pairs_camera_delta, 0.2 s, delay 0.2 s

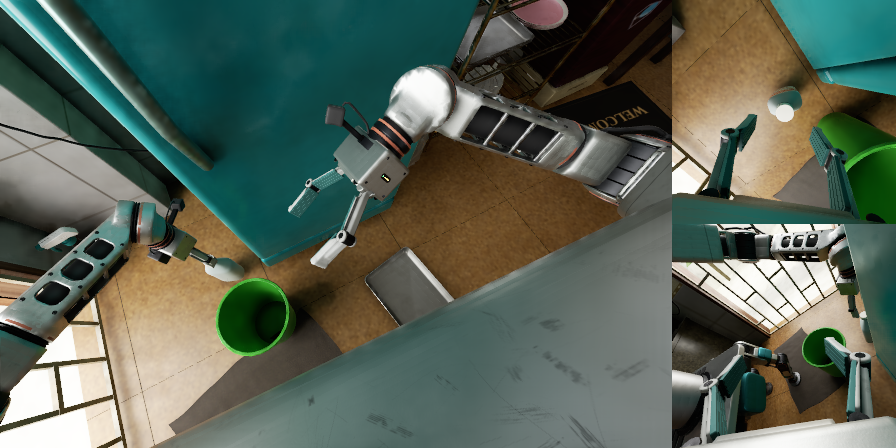R -47 15 454, -65 71 26, -37 -59 72, 120. L -395 92 793, -1 36 93, 93 34 -13, 85. Camera 1061, 0 -36 -93

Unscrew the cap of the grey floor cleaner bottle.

R: position x=+0 y=+0 z=+0 | L: position x=+1 y=+5 z=+19 rotation rx=+0.0 ry=+0.5 rz=+1.2 grip=-22
